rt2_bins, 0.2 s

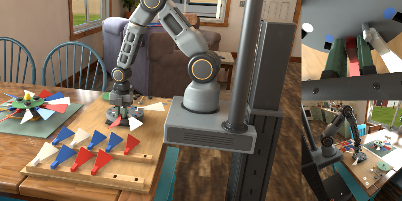R 405 -57 832, 1 0 -100, -100 0 -1, 20. Base. Camera 78 1111 1353, 15 -92 -35, -98 -18 4

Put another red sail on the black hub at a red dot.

0 128 128 136 128 128 128 180 128 128 128
